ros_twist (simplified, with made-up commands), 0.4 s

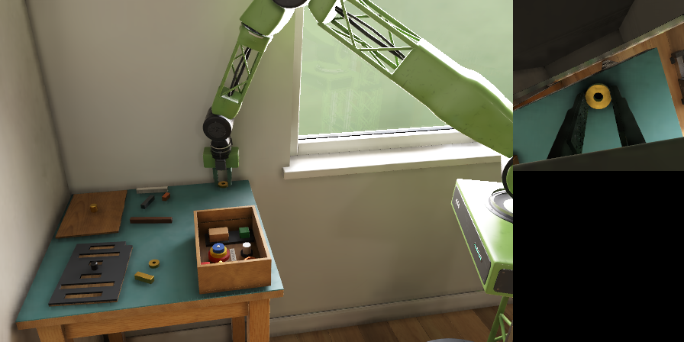R 862 -249 3, 3 -17 -98, -98 -20 0, 32. Base. Camera 494 939 681, 19 -87 -45, -98 -21 0

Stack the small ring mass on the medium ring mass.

twist: {linear: {x: -0.023, y: 0.087, z: 0.061}, angular: {x: 0.00, y: 0.00, z: -0.10}}
gripper: {position: 0.023}
cmd_vel: {linear: {x: 0.000, y: 0.000}, angular: {z: 0.000}}
